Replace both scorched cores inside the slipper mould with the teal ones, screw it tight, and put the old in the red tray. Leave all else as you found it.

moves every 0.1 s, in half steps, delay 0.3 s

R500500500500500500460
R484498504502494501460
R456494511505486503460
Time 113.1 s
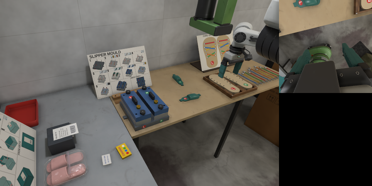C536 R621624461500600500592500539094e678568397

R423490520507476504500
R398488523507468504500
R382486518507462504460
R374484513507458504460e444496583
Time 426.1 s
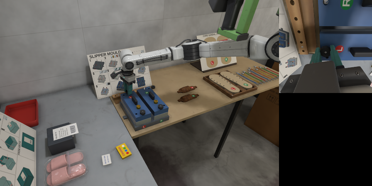C536 R483664475500600500555500417030e567591466

hold
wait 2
R500498500500452500500
R500498500500402500500e501486505
R500500500500382500500
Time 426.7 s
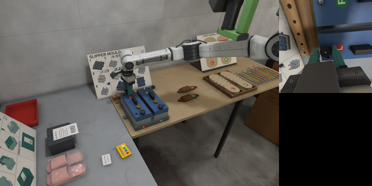C536 R483664475500600500552500414038e567592466

R500500500500380500500
R501500498500378500500e500490504
R501498498500380500500
R500498500500380500500
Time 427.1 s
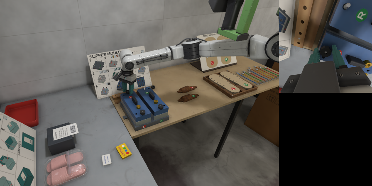C536 R483664476500600500590500456038e567590466

R501500498500380500500e500492504
R500500500500380500500
R500498500500380500500
R500498500498380499500e498492499
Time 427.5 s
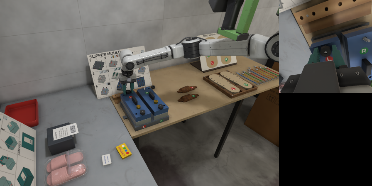C536 R483664475500600500590500543038e567588467

R502500501500380500500
R500498500500380500500e497490501
R501500498500380500500
R500498500500380500500
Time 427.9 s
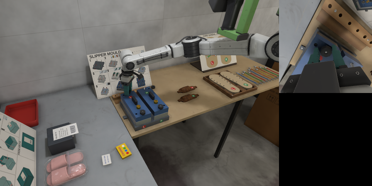C536 R483664475500600500523500597038e567587468

R500500500500380500500e498492499
R500500500500380500500
R500498500500380500500
R500498500500380500500e500494500
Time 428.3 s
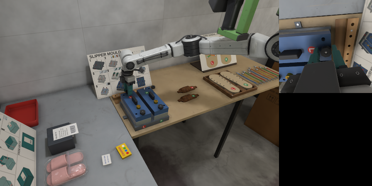C536 R483664475500600500438500579038e567586468

R500498500502378501500
R500498500502378501500
R501500498500380500500e497496501
R500500500500380500500
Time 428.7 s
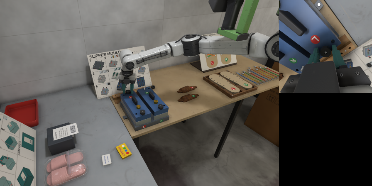C536 R483664475500600500400500501038e566584468

R500500500500384500482
R502500501500408500500e499496502
R500500500500436500500
R500498500500466500500
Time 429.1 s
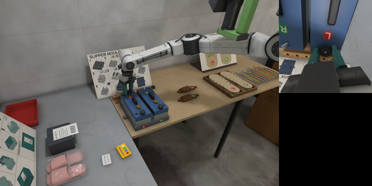C536 R483664475500600500437500422038e566584468

hold
hold
hold
hold
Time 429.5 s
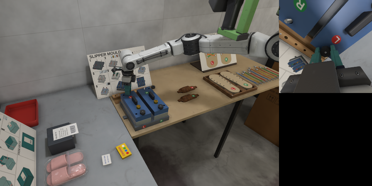C536 R483664475500600500483500401029e566583468

R500498500500550500500
R500498500500600500500e500500500
R500498500500618500500
R500498500500620500500e498498499
R500498500500620500500
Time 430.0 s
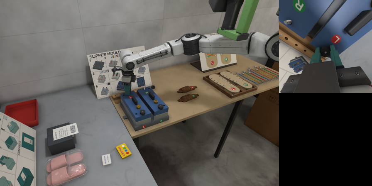C536 R483664475500600500470500405029e566584468

R500498500500620500500
R500498500500620500500e503504499
R501498498500620500500
R501498498500620500500e502502501
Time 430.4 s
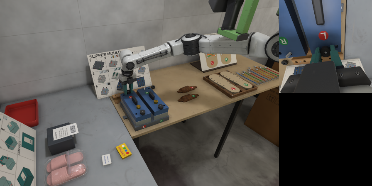C536 R483665475500600500407500463029e566584468

R501498498500622500500
R500498500500622500500e504502500
R500498500500620500500
R501498498500620500500
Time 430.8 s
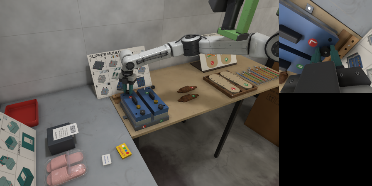C536 R483665475500600500413500549029e566585468

R501498498500620500500e502502501
R501498498500620500500
R501498498500620500500
R501498498500620500500e500504500
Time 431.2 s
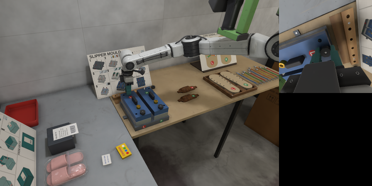C536 R483665475500600500485500599029e567587467

R501498498500620500500
R501498498500620500500
R501498498500620500500e500506500
R501498498500620500500
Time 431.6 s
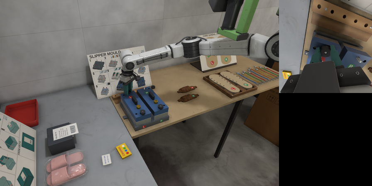C536 R483665475500600500567500574029e567587467

R501498498500620500500
R501498498500620500500e501508498
R501498498500616500510
R501498498500594500509
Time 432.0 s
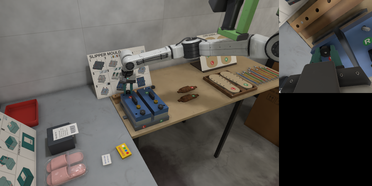C536 R483665475500600500600500494029e567589467

R501498498500566500500
R501498498500534500500e500498500
hold
hold
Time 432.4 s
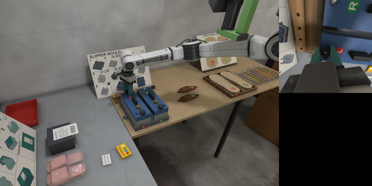C536 R483665475500600500564500423029e567591466

hold
R500500500
hold
hold
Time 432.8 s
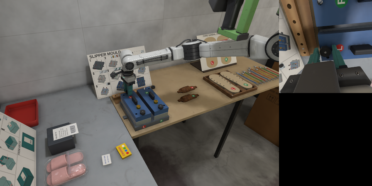C536 R483665475500600500551500414038e567591466

R500500500500454500500
R500500500500406500500
R500498500500388500500e497486505
R500498500500386500500
R502498501500386500500
R500498500500386500500
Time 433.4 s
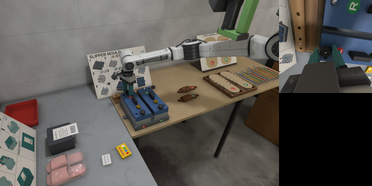C536 R483665475500600500577500436038e567591466

R500498500500386500500e498488503
R500500500500386500500
R500500500500386500500
R501500498500386500500e499494502
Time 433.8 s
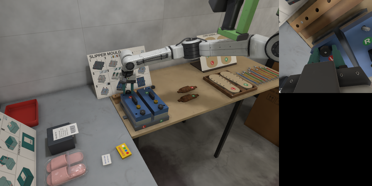C536 R483665475500600500599500516038e567589467

R501498498500386500500
R500498500500388500500
R500500500500388500500e496490500
R500500500500386500500
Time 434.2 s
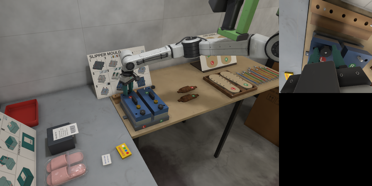C536 R483665475500600500553500585038e567587467

R500498500500386500500
R501500498500386500500
R500498500500386500500e497492501
R502498501500390500500
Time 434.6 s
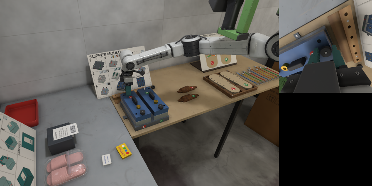C536 R483665475500600500472500596038e567586468

R500498500500412500500
R500500500502440501482
R500500500502468501500
hold
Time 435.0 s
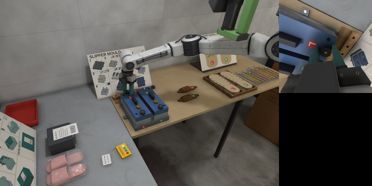C536 R483665475500600499410500544038e566585468

hold
hold
hold
hold
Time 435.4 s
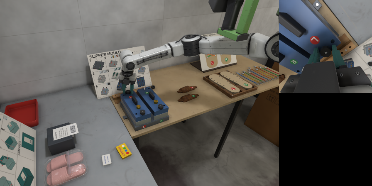C536 R483665475500600500401500516033e567585468

hold
R500498500500550500500e498496499
R500498500500600500500
R500498500500618500500e497500498
R500498500500620500500
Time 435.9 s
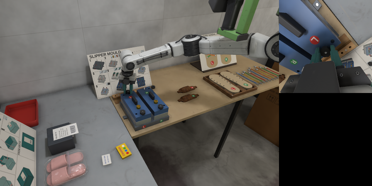C536 R483665475500600500402500521029e567585468

R500498500500620500500
R500498500500620500500e501502498
R501498498500620500500
R501498498500620500500
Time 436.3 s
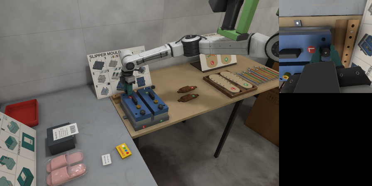C536 R483665475500600500453500588029e566585468

R501498498500620500500e503506499
R501498498500620500500
R501498498500620500500e504504500
R501498498500620500500
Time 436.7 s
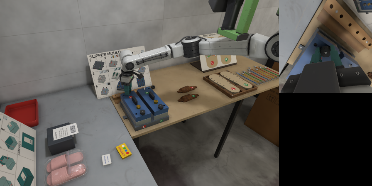C536 R483665475500600500539500592029e567587467

R501498498500620500500e502504501
R501498498500616500500
R501498498500596500500
R501498498500570500500
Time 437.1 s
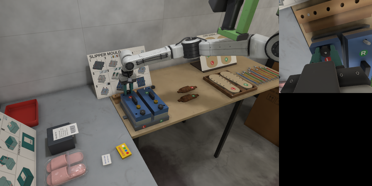C536 R483665475500600500596500527029e567588467

R501498498500538500500
hold
hold
hold
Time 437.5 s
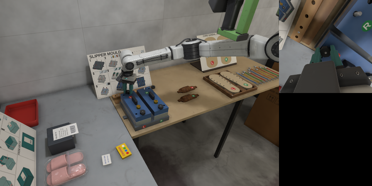C536 R483665475500600500594500465029e567590467

R501498498500520500500e499494502
R501498498500538500500
R501498498500544500500
R500498500500542500500
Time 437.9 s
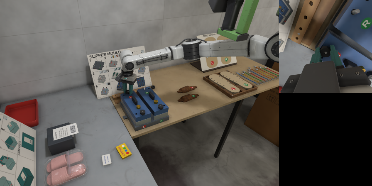C536 R483665475500600500592500462029e567590467

R500498500500528500500
R500498500500514500500
hold
hold
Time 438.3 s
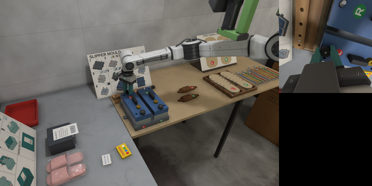C536 R483665475500600500578500437029e567590466

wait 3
R502498501
hold
hold
R502498501500522500500
R502498501500542500500
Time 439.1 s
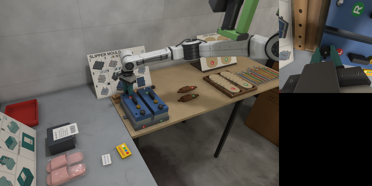C536 R483665475500600500576500435029e567590466

R502498501500552500500
R502498501500550500500e499498502
R502498501500534500500
hold
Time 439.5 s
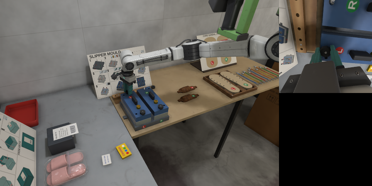C536 R483665475500600500564500423029e567591466

hold
R498498499500506500510
hold
R498498499500504500500
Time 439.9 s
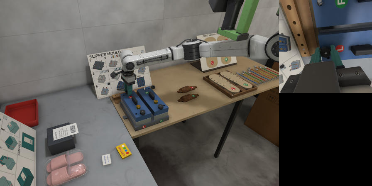C536 R483665476500600500550500413030e568591467

hold
hold
hold
hold
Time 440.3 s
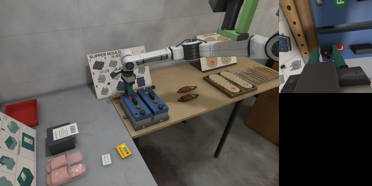C536 R483665476500600500548500413040e567591466

hold
R501500498
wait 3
R500480500
R502460504500496500500
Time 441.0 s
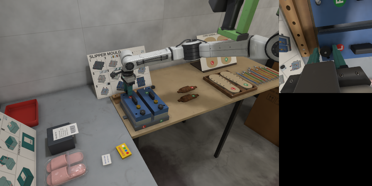C536 R483665475500600500548500412040e567591466

R517460519500480500500
R533472538500462500500
R554482562500442500500
R567490579500426500500e565490567
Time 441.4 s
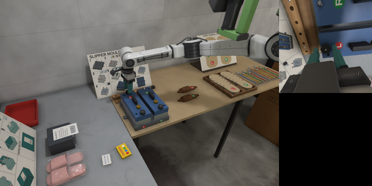C536 R484660476500600500551500414040e568589468

R575496589500418500500e572490566
R579498591498414499500e570490558
R580502592499414497500e568492550
R578506593501414498500e568492543
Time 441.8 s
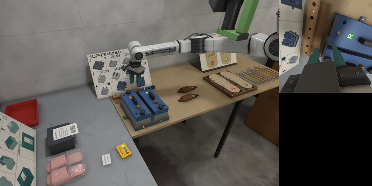C536 R494657488500600500580501439040e579588480

R577518590500414500500e563498535
R573532585500414500500e555504525
R564556573500416500500e536516514
R550574557500420500500e520526502
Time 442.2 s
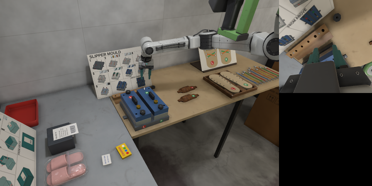C536 R513658510500600500600500507040e595586491

R531572534500434500500
R514556515501452498500
R502532504501474498500
hold
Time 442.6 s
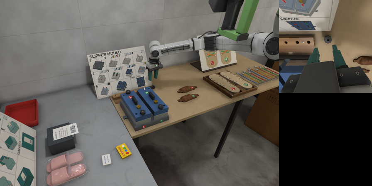C536 R526671524500600500578501562040e604589494

hold
hold
R500514500
R500532500
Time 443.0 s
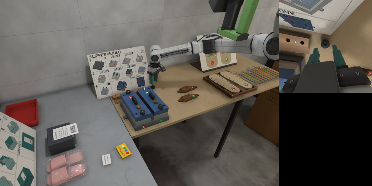C536 R527676525500600500567500574040e602593492

R501540498
R501540498
R500536500
R500528500
